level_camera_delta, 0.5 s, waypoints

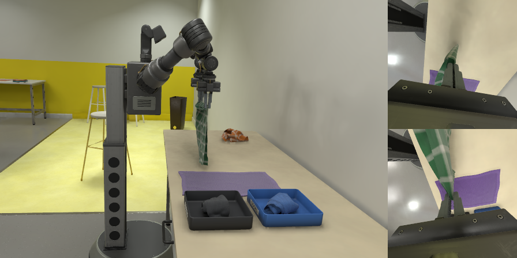R 77 228 1550, 0 100 0, 99 0 14, 8. L 47 227 1758, 0 100 0, 99 0 14, 2. Base. Camera 1385, 1 22 98, 100 -5 0

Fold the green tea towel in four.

R498500499500500500496 L499500499500500500498 B500500500
